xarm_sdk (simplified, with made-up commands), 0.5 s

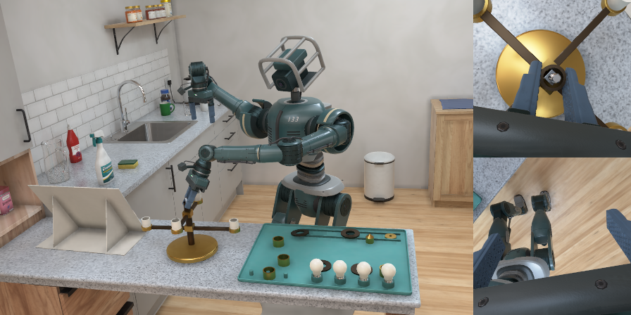R 330 -262 437, 0 0 -100, 0 -100 0, 110. L 613 -61 198, 45 -21 -87, -41 -91 1, 23. Base. Camera 1594 1310 920, -64 -70 -32, -72 69 -9
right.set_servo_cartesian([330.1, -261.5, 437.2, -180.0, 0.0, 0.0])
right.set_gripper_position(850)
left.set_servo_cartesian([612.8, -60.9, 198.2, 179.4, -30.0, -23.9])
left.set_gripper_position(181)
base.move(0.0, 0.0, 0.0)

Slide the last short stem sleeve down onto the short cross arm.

right.set_servo_cartesian([330.2, -261.5, 437.1, -180.0, 0.0, 0.0])
left.set_servo_cartesian([612.9, -60.9, 195.5, 179.2, -29.8, -23.8])
left.set_gripper_position(304)
